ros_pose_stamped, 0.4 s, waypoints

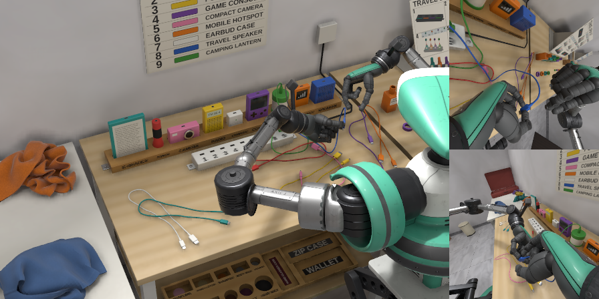R 477 -57 214, -61 42 -67, 57 82 0, 12, tips 16 28 124, 16 65 125, 6 44 74, -10 40 66, -21 39 59. L 462 -28 157, -57 -82 0, -56 38 73, 2, tips 18 -34 106, 18 -57 108, 6 -45 63, -10 -42 56, -22 -41 51. Base. Camera -657 864 1324, 67 -30 -67, -41 -91 1
right_pose: {position: {x: 0.4766, y: -0.0568, z: 0.2139}, orientation: {x: -0.275, y: -0.871, z: -0.120, w: 0.388}}
right_gripper: {position: 0.0117}
right_thumb: {thumb_x: 0.0156, thumb_y: 0.0278, thumb_z: 0.1244}
right_index: {index_x: 0.0155, index_y: 0.0655, index_z: 0.1253}
right_middle: {middle_x: 0.0060, middle_y: 0.0437, middle_z: 0.0743}
right_ring: {ring_x: -0.0100, ring_y: 0.0404, ring_z: 0.0659}
right_little: {little_x: -0.0211, little_y: 0.0394, little_z: 0.0592}
left_pose: {position: {x: 0.4621, y: -0.0275, z: 0.1573}, orientation: {x: 0.553, y: -0.444, z: 0.050, w: 0.704}}
left_gripper: {position: 0.0020}
left_thumb: {thumb_x: 0.0178, thumb_y: -0.0339, thumb_z: 0.1063}
left_index: {index_x: 0.0184, index_y: -0.0571, index_z: 0.1079}
left_middle: {middle_x: 0.0064, middle_y: -0.0447, middle_z: 0.0628}
left_ring: {ring_x: -0.0104, ring_y: -0.0420, ring_z: 0.0561}
left_little: {little_x: -0.0218, little_y: -0.0413, little_z: 0.0511}
base: {forward: 0.0000, left: 0.0000, turn_left: 0.000}

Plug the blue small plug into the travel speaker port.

right_pose: {position: {x: 0.4766, y: -0.0579, z: 0.2137}, orientation: {x: -0.275, y: -0.871, z: -0.120, w: 0.388}}
right_gripper: {position: 0.0118}
right_thumb: {thumb_x: 0.0154, thumb_y: 0.0279, thumb_z: 0.1244}
right_index: {index_x: 0.0154, index_y: 0.0654, index_z: 0.1252}
right_middle: {middle_x: 0.0059, middle_y: 0.0437, middle_z: 0.0743}
right_ring: {ring_x: -0.0101, ring_y: 0.0405, ring_z: 0.0653}
right_little: {little_x: -0.0214, little_y: 0.0395, little_z: 0.0586}
left_pose: {position: {x: 0.4621, y: -0.0285, z: 0.1571}, orientation: {x: 0.553, y: -0.443, z: 0.050, w: 0.703}}
left_gripper: {position: 0.0000}
left_thumb: {thumb_x: 0.0186, thumb_y: -0.0429, thumb_z: 0.1018}
left_index: {index_x: 0.0204, index_y: -0.0485, index_z: 0.1033}
left_middle: {middle_x: 0.0064, middle_y: -0.0447, middle_z: 0.0627}
left_ring: {ring_x: -0.0106, ring_y: -0.0423, ring_z: 0.0557}
left_little: {little_x: -0.0212, little_y: -0.0408, little_z: 0.0518}
base: {forward: 0.0002, left: -0.0004, turn_left: 0.000}
